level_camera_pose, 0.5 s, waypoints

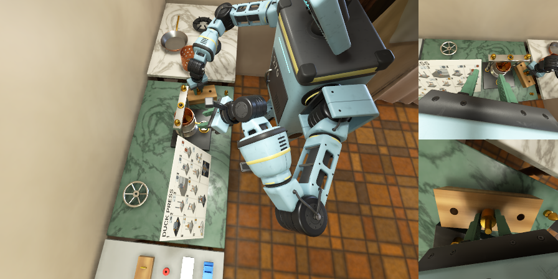R -70 973 711, 0 100 0, 87 0 50, 30. L -21 603 320, -62 75 23, 35 0 94, 42. Base. Camera 1801, 0 93 37, 100 0 0
R482743428500600500587500550030 L495651330438575523535500594042 B500500500

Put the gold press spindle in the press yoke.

R483729428500600500587500550026
